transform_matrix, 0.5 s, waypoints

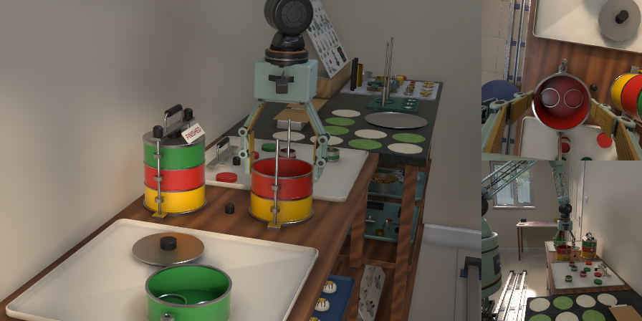R 607 333 100, 0 0 -100, 100 1 0, 136. Camera 265 1656 573, 30 -90 -31, -95 -32 2
matrix: -0.012 1.000 -0.001 0.607 1.000 0.012 -0.001 0.333 -0.001 -0.001 -1.000 0.100; gripper: 0.136

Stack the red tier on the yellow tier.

gripper: 0.150
